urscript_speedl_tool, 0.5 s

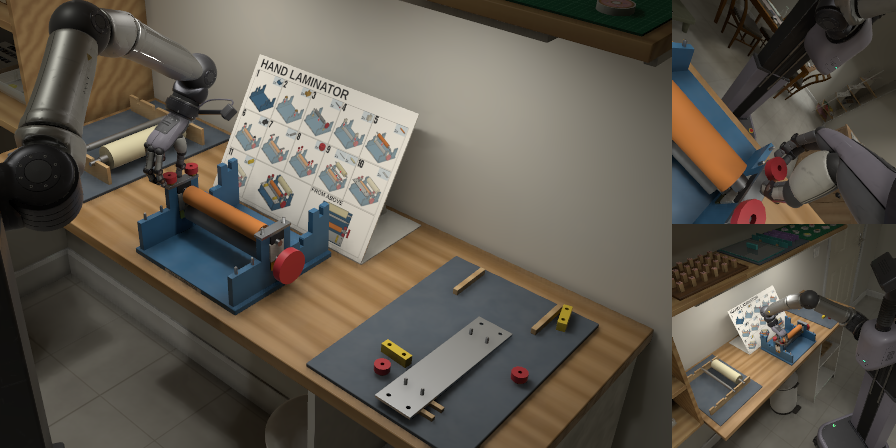R -294 779 1375, 0 100 0, -65 0 -76, 30, tips 12 18 105, 20 60 105, 6 61 105, -8 34 55. Base. Camera 1779, 1 54 84, 100 -2 0

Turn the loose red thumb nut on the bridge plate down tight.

speedl(in_tool([0.001, 0.001, -0.001, 0.00, 0.00, -0.01]), a=5)
rq_move(160)
set_thumb([0.000, 0.000, 0.000])
set_index([0.000, 0.000, 0.000])
set_middle([0.000, 0.000, 0.000])
set_ring([0.000, 0.000, 0.000])
set_base([0.000, 0.000, 0.000])
